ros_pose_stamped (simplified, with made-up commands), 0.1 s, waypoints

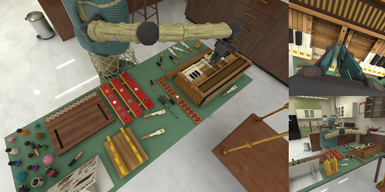R 916 69 154, -1 0 -100, -37 -93 0, 12. Base. Camera 873 -785 890, -27 41 -87, 85 53 -1
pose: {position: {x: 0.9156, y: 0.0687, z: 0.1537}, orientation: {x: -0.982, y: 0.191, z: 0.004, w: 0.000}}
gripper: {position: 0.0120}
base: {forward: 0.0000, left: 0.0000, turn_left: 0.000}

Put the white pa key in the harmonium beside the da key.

pose: {position: {x: 0.9156, y: 0.0687, z: 0.1417}, orientation: {x: -0.980, y: 0.201, z: 0.002, w: 0.002}}
gripper: {position: 0.0067}
base: {forward: 0.0000, left: 0.0000, turn_left: -0.001}
